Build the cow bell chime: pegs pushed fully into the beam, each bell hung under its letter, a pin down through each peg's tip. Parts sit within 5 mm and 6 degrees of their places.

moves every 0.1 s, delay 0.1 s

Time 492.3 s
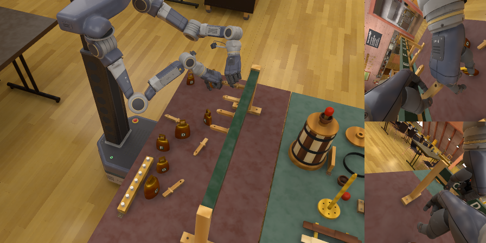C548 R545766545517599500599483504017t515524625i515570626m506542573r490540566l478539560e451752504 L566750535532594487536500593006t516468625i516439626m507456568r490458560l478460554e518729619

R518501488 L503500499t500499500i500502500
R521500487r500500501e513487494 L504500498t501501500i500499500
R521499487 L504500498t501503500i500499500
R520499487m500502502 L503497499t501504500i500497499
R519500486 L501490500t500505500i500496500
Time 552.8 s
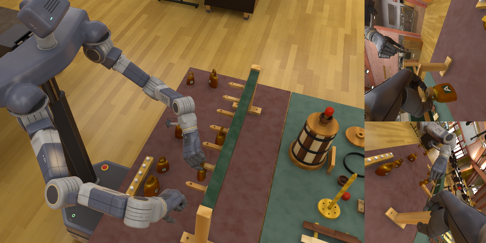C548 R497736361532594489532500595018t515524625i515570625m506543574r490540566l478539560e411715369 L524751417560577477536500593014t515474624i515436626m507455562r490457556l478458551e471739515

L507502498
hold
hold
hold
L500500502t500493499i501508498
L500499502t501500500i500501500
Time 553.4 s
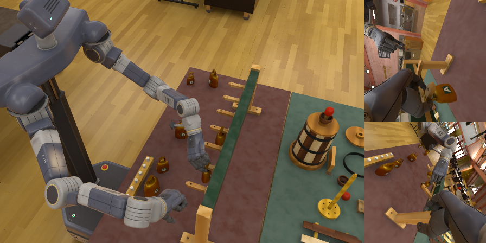C548 R497736361532594489532500595018t515524625i515570625m506543574r490540566l478539560e411715369 L526751416560577477536500593014t514474624i515436626m507455562r490457556l478458551e472738514

Lt500502500i500499500
Lt500502500i500497500
Lt500503500i500496500
L499499501t500507500i500490500m500500502r500501502l500501501
Lt500505500i500492500m500501507r500504503l501502505
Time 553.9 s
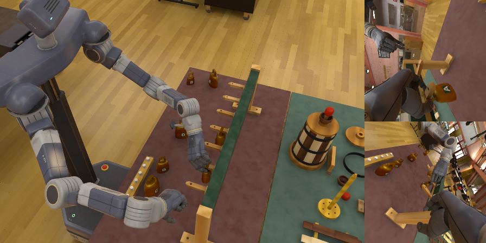C548 R497736361532594489532500595018t515524625i515570625m506543574r490540566l478539560e411715369 L526751417560577477536500593020t515478624i515432626m507455562r490457556l478458551e472738514

Lt500502500m500501509r500501505l500501503
Lm500501507r500501503l501501505
L498495502m499500505r500499505l501501504
L496489503
L493484504r500499503l500501502
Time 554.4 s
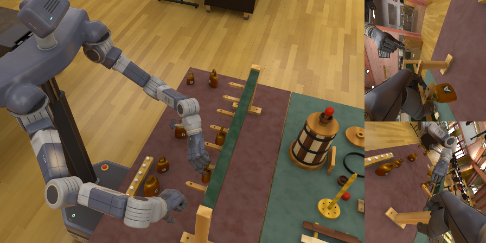C548 R497736361532594489532500595018t515524625i515570625m506543574r490540566l478539560e411715369 L526750417560577477536500593026t515481624i515425626m507457572r490459561l479460557e472738514

L489482506500502500500m500500501r500500502l500500501
L481485512500507500500l500500501
L472491520500512500500
L467501528500515500500r500501501e493515524
L465510532500517500500e488519527
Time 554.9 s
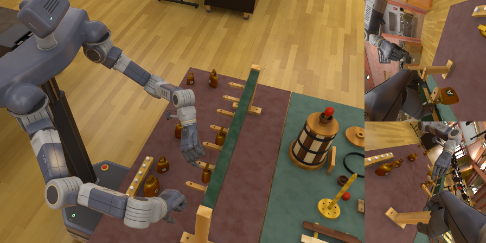C548 R497736361532594489532500595018t515524625i515570625m506543574r490540566l478539560e411715369 L516743423557576469548500588026t515481624i515424626m506457574r490459565l479461559e471741521

L465517532500518500500e484522526
L467522531500518501500e480522524
L469526531500518501500
L469527530501518501500
L469529529501518500500
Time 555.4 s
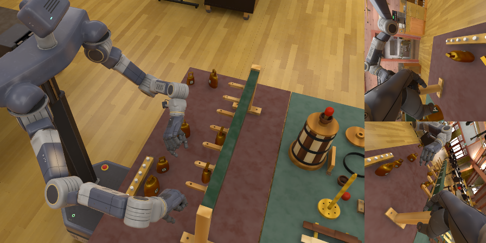C548 R497736361532594489532500595018t515524625i515570625m506543574r490540566l478539560e411715369 L498754439544576452573500568026t515481624i515424626m506457574r490460566l479461559e459753534

L470530528500517500500
L471530526500517501500
L472529523501516501500
L478525518501512501500
L486519512500507500500
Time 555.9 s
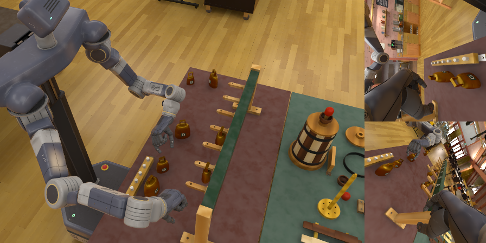C548 R497736361532594489532500595018t515524625i515570625m506543574r490540566l478539560e411715369 L482769452528576442590500543026t515481624i515424626m506457574r490460566l479461559e446761540

L493511507500504500500
hold
L499500501
hold
hold
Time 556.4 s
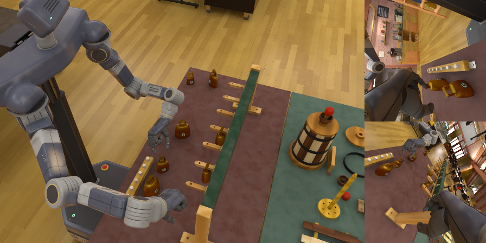C548 R497736361532594489532500595018t515524625i515570625m506543574r490540566l478539560e411715369 L480773454525576440592500538026t515481624i515424626m506457574r490460566l479461559e443762540

L499504501
L499510501
L500519500
L500527500
L500529501
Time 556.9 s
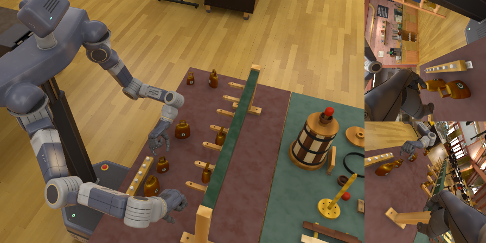C548 R497736361532594489532500595018t515524625i515570625m506543574r490540566l478539560e411715369 L480782454524576440592500538026t515481624i515424626m506457574r490460566l479461559e440764540

L500525502i500503499
L499519502t500495500i500507499
L499512501i500506500
L499506500
L499502500t500496500i500504500
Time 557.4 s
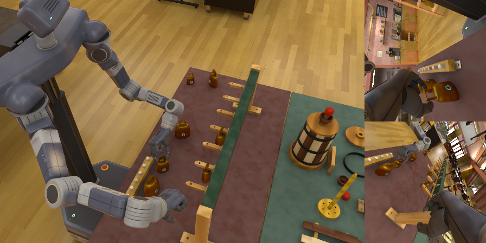C548 R497736361532594489532500595018t515524625i515570625m506543574r490540566l478539560e411715369 L480791454525576440592500538019t515477624i515430625m506457574r490460566l479461559e437765539

L499501501i500506500
Lt500496500i500506500
Lt500496500i500501500
Li500504499
Lt501492498i501510497m500500498r500500498l500500498
Lt501487496i502516495m500500497r500500497l501500497
Lt501487496m500500497r500500497
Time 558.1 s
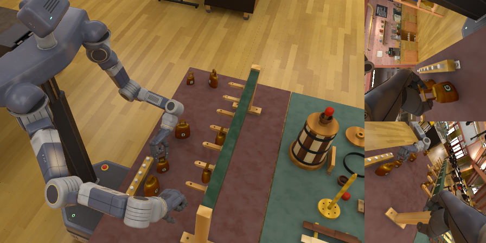C548 R497736361532594489532500595018t515524625i515570625m506543574r490540566l478539560e411715369 L480791454525576440592500538014t515474625i515434626m506457574r490460565l479461559e436765539

L499495501t501485496i502515496m500500497r500500497l501499497
L499489501m500500497r500500497
L504481500500496500500m500500497r500500497l500500498e509496503
L511475499500492500500m500500497r500500497l500500498
L518473498500488500500
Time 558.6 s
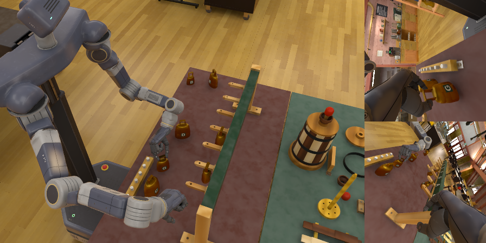C548 R497736361532594489532500595018t515524625i515570625m506543574r490540566l478539560e411715369 L481787454526577441592500540013t515474624i515435625m506456569r490460561l479460555e438765540

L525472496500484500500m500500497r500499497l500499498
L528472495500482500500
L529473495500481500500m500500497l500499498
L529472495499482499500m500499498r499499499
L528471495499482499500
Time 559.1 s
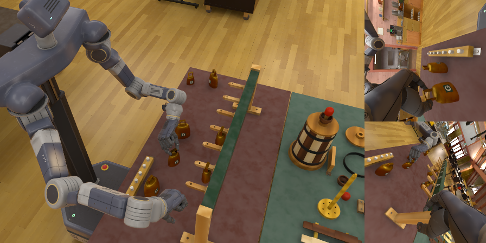C548 R497736361532594489532500595018t515524625i515570625m506543574r490540566l478539560e411715369 L497771451543577453574500568013t515474624i515435625m506456564r490459557l478459552e447760539

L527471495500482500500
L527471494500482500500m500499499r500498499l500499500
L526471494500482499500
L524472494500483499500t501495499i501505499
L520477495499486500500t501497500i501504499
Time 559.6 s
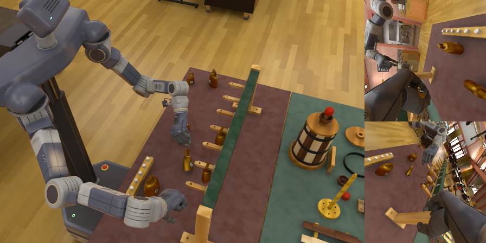C548 R497736361532594489532500595018t515524625i515570625m506543574r490540566l478539560e411715369 L511757449555577468550500587000t516461621i517448622m506455562r490457556l478458551e456755536

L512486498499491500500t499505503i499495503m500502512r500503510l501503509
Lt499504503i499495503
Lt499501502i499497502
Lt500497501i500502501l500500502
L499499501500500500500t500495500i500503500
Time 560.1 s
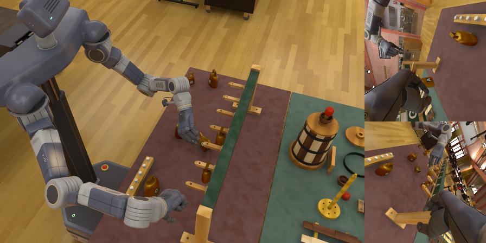C548 R497736361532594489532500595018t515524625i515570625m506543574r490540566l478539560e411715369 L517751447559577476537500593000t515464624i516444625m506457574r490460566l479461560e461752534

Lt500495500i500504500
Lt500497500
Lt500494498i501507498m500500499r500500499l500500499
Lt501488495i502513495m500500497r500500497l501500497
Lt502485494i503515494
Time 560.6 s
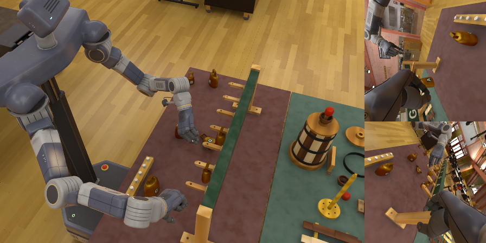C548 R497736361532594489532500595018t515524625i515570625m506543574r490540566l478539560e411715369 L517750447559577476537500593000t515459625i516447626m506457574r490460566l478461560e461752534

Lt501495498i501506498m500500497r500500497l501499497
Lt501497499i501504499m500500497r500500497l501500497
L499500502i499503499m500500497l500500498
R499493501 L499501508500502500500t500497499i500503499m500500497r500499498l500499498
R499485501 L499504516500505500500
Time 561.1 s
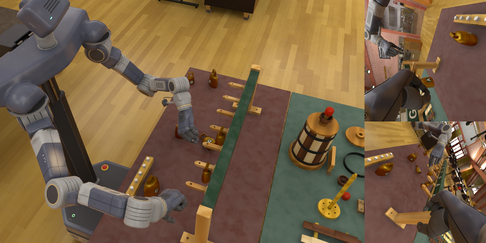C548 R497736361532594489532500595018t515524625i515570625m506543574r490540566l478539560e411715369 L517751447559577476537500593000t515459624i517448626m506456569r490460561l479461555e461752534

R499475501 L499507529500509500500r500499500l500499500
R499467501 L499510540500512500500m500500501
R499470501 L499512545499514500500m500500501
R499479501 L499513545500514500500
R499489501 L499510535500511500500
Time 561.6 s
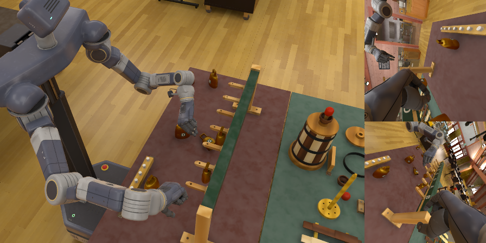C548 R497723361532594489532500595018t515524625i515570625m506543574r490540566l478539560e414707368 L516755463554576466553500585000t515459624i517448626m506457568r490459560l479459555e455755542

L499506523500508500500
R499500500 L499503511i501503499
L499500504
hold
hold
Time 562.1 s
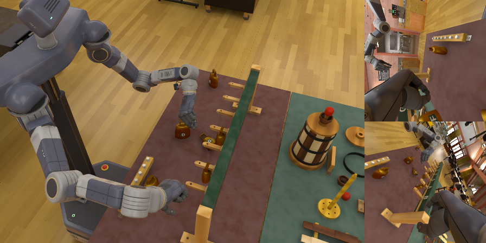C548 R497721361532594489532500595018t515524625i515570625m506543574r490540566l478539560e415705368 L516758474550576459563500578000t515459624i517448626m506456568r490459560l479459555e453756546

hold
hold
L499500500
hold
L499500500
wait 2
R499501501 L499501501
R499507501e500505500 L499507501e503506501
R499515501e500514500 L499515500e503515501
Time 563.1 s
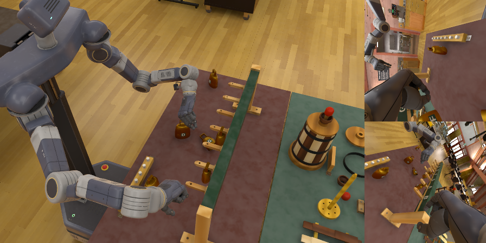C548 R497722361532594489532500595018t515524625i515570625m506543574r490540566l478539560e414706368 L516760474550576459563500578000t515459624i517448626m506456568r490459560l479459555e453757546

R499522501e501521501 L499522500e502520500
R499525501e501523501 L500525501e500521499
R499524501e501523501 L500525501e499521499
R498520501e501520501 L499521501500500500500t500497499e501520499
R499515501e502517501 L498516501e503518500
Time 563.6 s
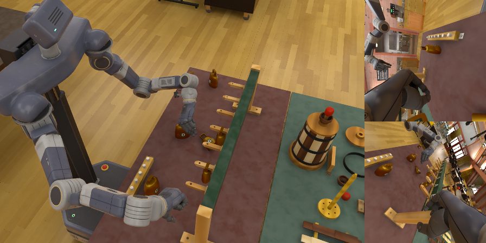C548 R497735361532594489532500595018t515524625i515570625m506543574r490540566l478539560e414719368 L516773474550577459563500578000t515459624i517448626m506456568r490459560l479459555e452769546

R499509501e503511501 L499509501e505513500
R499502501 L499502501
hold
hold
hold
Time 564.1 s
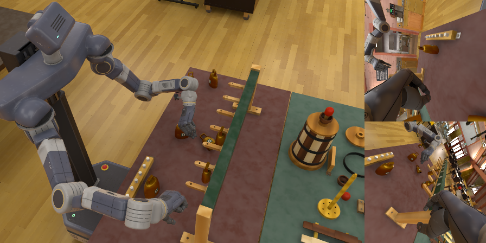C548 R497737361532594489532500595018t515524625i515570625m506543574r490540566l478539560e414722368 L516775474550577459563500578000t515459624i517448626m506456568r490459560l479459555e453772546

L500501501
L502503506500502500500
L505506513500504500500
L510511523500507500500
L514516532500510500500
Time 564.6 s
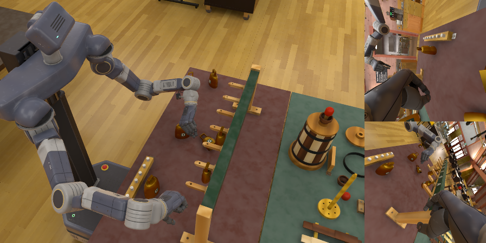C548 R497738360532594489532500595018t515524625i515570625m506543574r490540566l478539560e414722368 L518777477548577457566500575000t515459624i517448626m506456568r490459560l479459555e454772547

L517520538500512500500
L518521540500513500500t500498499i500502499
L517521538500512500500t500504500i499496501m500500501r500500502l500501501
L516519534500510500500t500515500i498484501m500500504r500501503l500500502
L512515525501506500500t500522500i498477500m500500506r500502504l500500502
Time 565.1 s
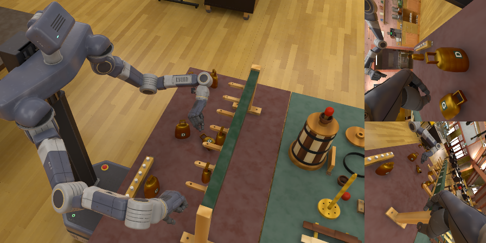C548 R497738361532594489532500595018t515524625i515570625m506543574r490540566l478539560e414722368 L528789498536576446582501557000t515464624i516443626m506457570r490459562l478460556e461764552

L507510515t500519500m500500502l500500502
L502504507m500500502r500500502
Lt500504500l500500502
Lt500501500r500499501l500500501
L499500500
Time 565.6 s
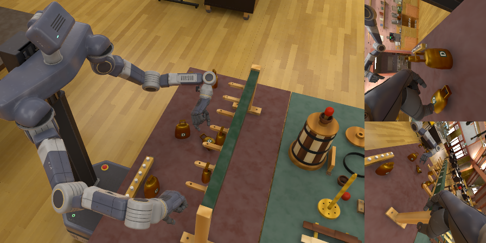C548 R497737361532594489532500595018t515524625i515570625m506543574r490540566l478539560e414722368 L530792502535577447583500555027t514483624i515424626m506457574r490460565l478460558e462762553

L499501500t500499500i500501500r500500501l501501501
L499506500
L499513499
L499523499500501500500
L499529499
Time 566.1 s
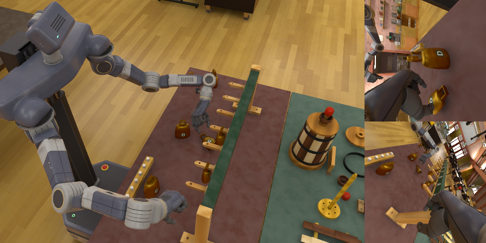C548 R497737361532594489532500595018t515524625i515570625m506543574r490540566l478539560e414722368 L530798502535577446583500555026t515482624i515425626m506457574r490460566l479461559e462763552

L499527499
L499522500500500499500t500497501i500505500
L499515500t500496501i500506500
L499509500t500496500i500506500
L499504501t500494500i500506500
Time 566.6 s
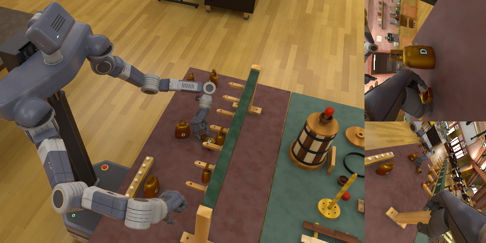C548 R497737361532594489532500595018t515524625i515570625m506543574r490540566l478539560e414722368 L530808502535577446584500555021t515479625i515429626m507457574r490460566l479461559e461764550

L499502501t500494500i500506500
Li500506500
Lt500499499i500503499
Lt501495498i501506498m500500499r500499498l500500499
Lm500500497r500500497l500500497
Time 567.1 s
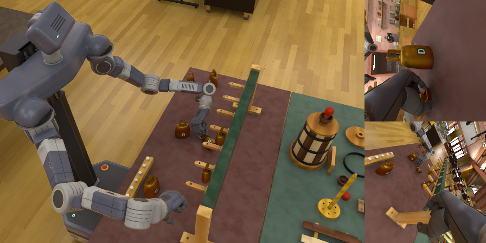C548 R497738361532594489532500595018t515524625i515570625m506543574r490540566l478539560e414722368 L530809502535577446584500555015t514476624i515435625m507457574r490460566l479461559e461764550

Lt501493499
Lt501494499m500500497r500500497
L499499501i500505499m500500497l500499498
L500497507
L502495514r499499498
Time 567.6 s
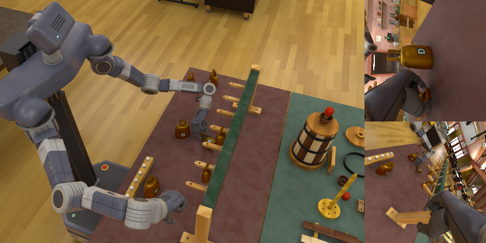C548 R497738361532594489532500595018t515524625i515570625m506543574r490540566l478539560e414722368 L530809502535577446584500555015t515475624i515434625m507456569r490460562l479460556e461764550

L501493520e503493510
L498492523
L495491524
L493491524
L490491523
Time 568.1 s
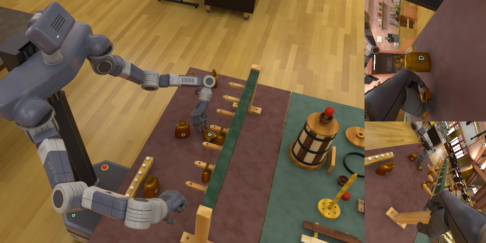C548 R497737361532594489532500595018t515524625i515570625m506543574r490540566l478539560e414722368 L529805515536577446584500555015t515475624i515434625m507456569r490459560l478460555e460763556

L488491522
L486490520
L487488516
L494485506
L502483495
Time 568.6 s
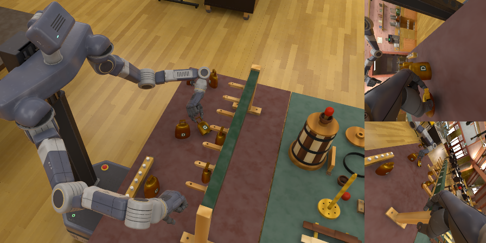C548 R497737361532594489532500595018t515524625i515570625m506543574r490540566l478539560e414722368 L524800524536577446584500555014t515475624i515434625m507456569r490459560l478460555e455765560

L508482487t499495499i501506499
L510484483
L511487481
L512490481
L512493480
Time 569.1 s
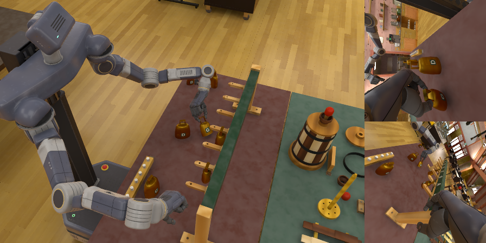C548 R497737361532594489532500595018t515524625i515570625m506543574r490540566l478539560e414722368 L529792515535577446584500555014t515475624i515435626m507457569r490459560l478460555e461761557

L512495480
L510498484
L507500488
L505501490
L505501492
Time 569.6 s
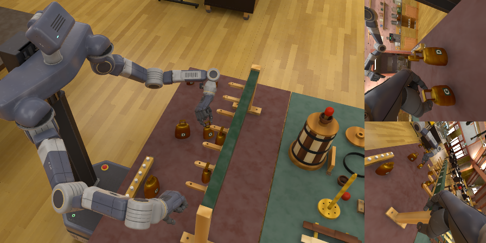C548 R497738361532594489532500595018t515524625i515570625m506543574r490540566l478539560e414722368 L535791507535577446584500555014t514475624i515435626m507457569r490459560l478460555e467757553

L503501495
hold
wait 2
Lt501497500i500503500
L499499500t501500500i500500501
Lt500501500i500498500
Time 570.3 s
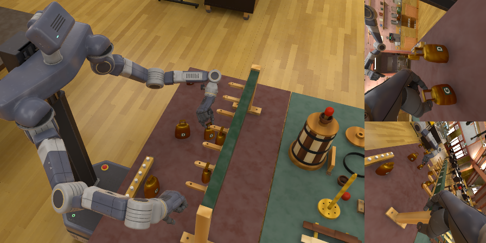C548 R497738361532594489532500595018t515524625i515570625m506543574r490540566l478539560e414722368 L536791505535577446584500555015t514475624i515435626m507457569r490459560l478460555e468757552

Lt500503500i500497500
Lt500504500i500496499
Lt500507500i500491500m500500502r500500501l500500501
Lt501504500i500493499r500500502l500501502
Lm500501503l501502503
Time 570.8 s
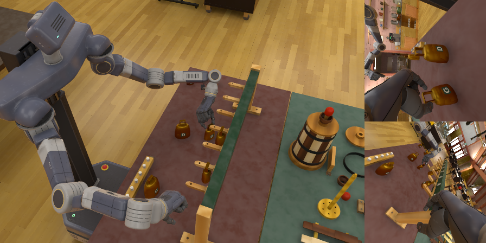C548 R497738361532594489532500595018t515524625i515570625m506543574r490540566l478539560e414722368 L536791505535577446584500555022t513480624i515429626m507457569r490459561l478460555e468757552

Lm500500504r500500502l501501503
L501499498500498500500r500500502
L503499496500496500500t501495500i500503500r500501503l500500502
L503499496500497500500i500504500e502498500
L502499497500498500500t501495500i500504500e502497501
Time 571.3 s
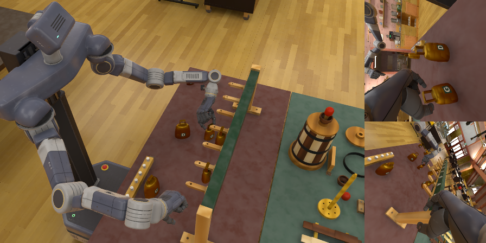C548 R497738361532594489532500595018t515524625i515570625m506543574r490540566l478539560e414722368 L537791504537577447582500557025t514481624i515425625m507457574r490459564l479461559e468757552

L501499499500498500500t500496500i500504500
Lt500496500i500504500
L499500500t500496500i500504500
Lt500496500i500504500
Lt500501500i500504500
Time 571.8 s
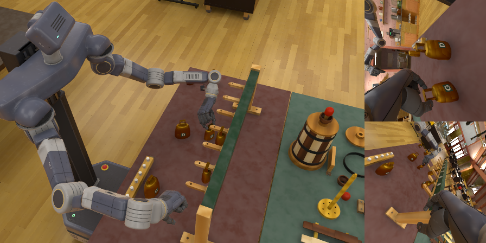C548 R497737361532594489532500595018t515524625i515570625m506543574r490540566l478539560e414722368 L538791503538577448581500559015t515474624i515432625m507457574r490460566l478461560e468757552

Lt500498500i500502500
Lt501492498i501507498m500500499r500499499l501500498
Lt501486496i501511497m500500497r500500497
L499498500t501485496i502512497l501500497
L499492500t501485496i502513496m500500497r500500497
L498484499m500500497r500500497l501499497
L493475491500496500500m500500497
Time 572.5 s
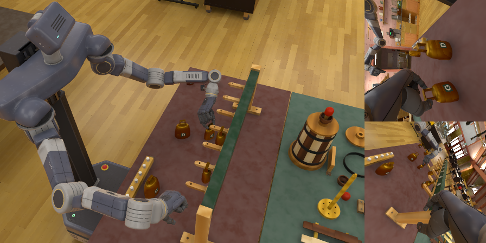C548 R497738361532594489532500595018t515524625i515570625m506543574r490540566l478539560e414722368 L538788503538577448581500559012t515472624i516434625m507457570r490460562l479461556e468756552

L486470480500491500500m500500497r500500497l500500498
L479470469500488500500m500500497l500500498
L475473460499487499500m500500497r500499497l500500498
L474476455499486499500
L475477453500486500500m500499497r500499498l500499498e491512489
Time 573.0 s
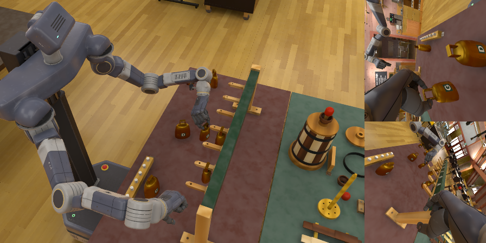C548 R497738361532594489532500595018t515524625i515570625m506543574r490540566l478539560e414722368 L528774486549576458566499575012t515472624i515434625m507457565r490459558l479460553e460766549

L476477453500486500500
L478476453499486500500
L482474453499486500500r500499499l500499499
L486471454499487500500
L491469456499489500500
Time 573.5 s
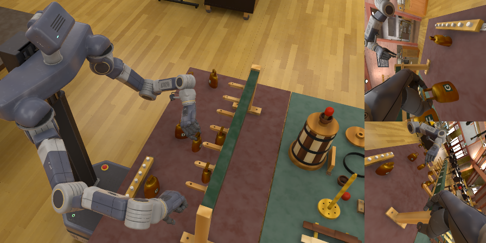C548 R497738361532594489532500595018t515524625i515570625m506543574r490540566l478539560e414722368 L519762463557577471546499589013t515472624i515434625m507456563r490459556l478459551e460768543

L496470460499491500500r499498499
L500476471499494500500
L502484483
L502492493
hold
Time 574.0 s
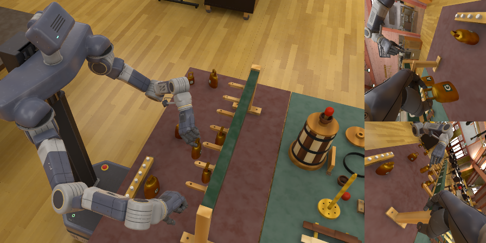C548 R497738360532594489532500595018t515524625i515570625m506543574r490540566l478539560e414722368 L518750447560577477536500593013t515472624i515434625m507456563r490457555l478459551e470759532

hold
hold
L499499501
hold
L502499500
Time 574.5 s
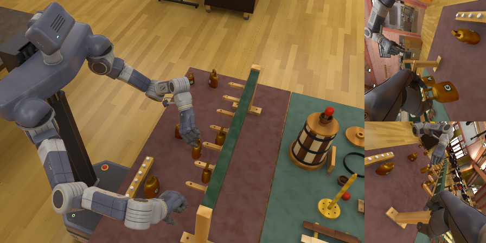C548 R497738360532594489532500595018t515524625i515570625m506543574r490540566l478539560e414722368 L518750446560577477536500593013t515472624i515434625m507456563r490457555l478459551e471759532

L508500498501500500500
L514500495501500501500
L517500494
L518499494
L518499494
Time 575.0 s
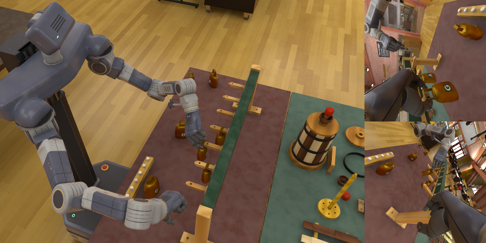C548 R497738360532594489532500595018t515524625i515570625m506543574r490540566l478539560e414722368 L526750443559578478536500593013t515472624i515434625m507456563r490457555l478459551e474755529

L519499494
L519499494
L515501495
L510502497
L505502498
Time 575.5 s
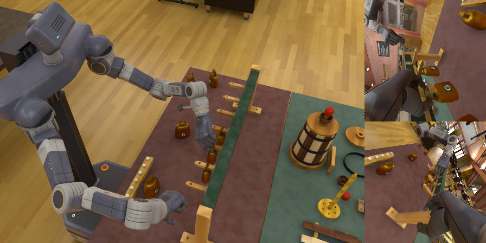C548 R497738360532594489532500595018t515524625i515570625m506543574r490540566l478539560e414722368 L535751440559578477536500593013t515472624i515434625m507456563r490457555l478459551e476751526

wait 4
Lt501490498i501510498
Lt500496499i500503499
L499499501t500501500i500499500
Lt500502500i500498500
Lt500503500i500497500
Lt500504500i500496500
